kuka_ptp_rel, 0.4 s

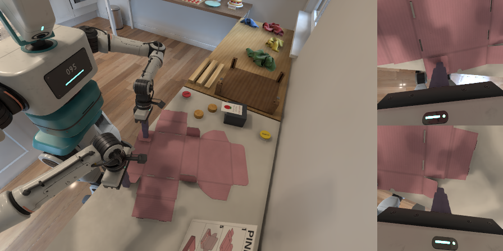R joints 82 55 -85 115 85 -91 53, 409 -236 63, 0 -1 -100, 13 -99 2, 0. L joints 74 32 -87 116 75 -77 92, 373 29 21, 4 -24 -97, 13 -96 24, 0. Torso joints 362. Base. Camera 652 -439 740, -9 63 -77, 97 24 8

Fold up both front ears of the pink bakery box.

R: PTP_REL {A1 -0.57, A2 -5.47, A3 1.36, A4 0.42, A5 3.14, A6 3.83, A7 5.53}
R: GRIP(0.4)
L: PTP_REL {A1 -0.08, A2 -0.11, A3 -0.11, A4 -0.04, A5 -0.19, A6 0.04, A7 0.10}
SET_torso({t1 1.2})
